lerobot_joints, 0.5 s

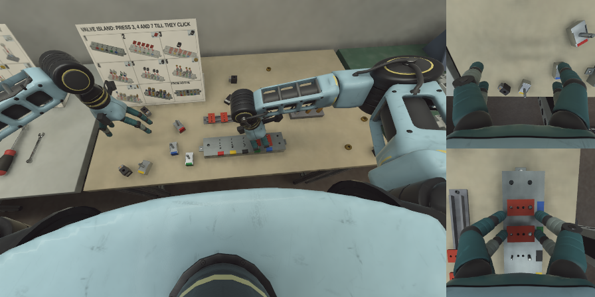R joints 83 35 -107 117 -107 100 85, 362 -174 56, 0 -43 -90, -100 -1 0, 44, tips 19 -30 131, 19 30 131, -19 31 131, -19 -31 131. L joints 69 72 -73 118 83 -90 135, 412 295 124, 0 0 -100, 0 -100 0, 112, tips 19 66 131, 19 -66 131, -19 -66 131, -19 66 131. Torso joints 715. Base. Camera 112 -4 571, 39 -4 -92, -9 -100 0
{"right_j1.pos": 82.7, "right_j2.pos": 34.5, "right_j3.pos": -106.7, "right_j4.pos": 117.0, "right_j5.pos": -107.4, "right_j6.pos": 99.6, "right_j7.pos": 85.3, "right_grip.pos": 39, "right_thumb_x.pos": 18.6, "right_thumb_y.pos": -30.3, "right_thumb_z.pos": 130.9, "right_index_x.pos": 18.6, "right_index_y.pos": 29.6, "right_index_z.pos": 130.7, "right_middle_x.pos": -18.6, "right_middle_y.pos": 31.2, "right_middle_z.pos": 131.4, "right_ring_x.pos": -18.6, "right_ring_y.pos": -30.7, "right_ring_z.pos": 131.1, "left_j1.pos": 68.7, "left_j2.pos": 72.5, "left_j3.pos": -73.4, "left_j4.pos": 118.2, "left_j5.pos": 82.7, "left_j6.pos": -89.5, "left_j7.pos": 134.9, "left_grip.pos": 100, "left_thumb_x.pos": 18.6, "left_thumb_y.pos": 66.1, "left_thumb_z.pos": 131.0, "left_index_x.pos": 18.6, "left_index_y.pos": -66.2, "left_index_z.pos": 131.0, "left_middle_x.pos": -18.6, "left_middle_y.pos": -66.2, "left_middle_z.pos": 131.0, "left_ring_x.pos": -18.6, "left_ring_y.pos": 66.2, "left_ring_z.pos": 131.0, "t1.pos": 714.9, "forward.pos": 0.0, "left.pos": 0.0, "turn_left.pos": 0.0}

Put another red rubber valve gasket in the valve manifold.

{"right_j1.pos": 82.7, "right_j2.pos": 34.6, "right_j3.pos": -106.7, "right_j4.pos": 117.0, "right_j5.pos": -107.5, "right_j6.pos": 99.5, "right_j7.pos": 85.3, "right_grip.pos": 55, "right_thumb_x.pos": 18.6, "right_thumb_y.pos": -38.3, "right_thumb_z.pos": 130.9, "right_index_x.pos": 18.6, "right_index_y.pos": 38.6, "right_index_z.pos": 130.7, "right_middle_x.pos": -18.6, "right_middle_y.pos": 32.9, "right_middle_z.pos": 130.2, "right_ring_x.pos": -18.6, "right_ring_y.pos": -33.4, "right_ring_z.pos": 129.9, "left_j1.pos": 68.7, "left_j2.pos": 72.5, "left_j3.pos": -73.4, "left_j4.pos": 118.2, "left_j5.pos": 82.7, "left_j6.pos": -89.5, "left_j7.pos": 134.9, "left_grip.pos": 100, "left_thumb_x.pos": 18.6, "left_thumb_y.pos": 66.1, "left_thumb_z.pos": 131.0, "left_index_x.pos": 18.6, "left_index_y.pos": -66.2, "left_index_z.pos": 131.0, "left_middle_x.pos": -18.6, "left_middle_y.pos": -66.2, "left_middle_z.pos": 131.0, "left_ring_x.pos": -18.6, "left_ring_y.pos": 66.2, "left_ring_z.pos": 131.0, "t1.pos": 714.9, "forward.pos": 0.1, "left.pos": 0.2, "turn_left.pos": 0.0}
